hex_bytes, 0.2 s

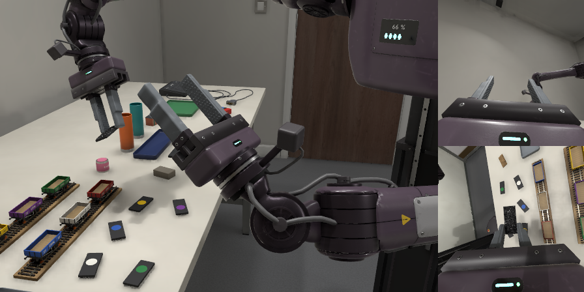R -212 248 774, 30 85 -43, -87 44 25, 26. L -60 117 507, -63 -66 40, 50 5 86, 75. Camera 446, 0 35 94, 100 0 0

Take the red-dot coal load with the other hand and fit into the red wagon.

6F38EA80D660795729D85800800800800800800521
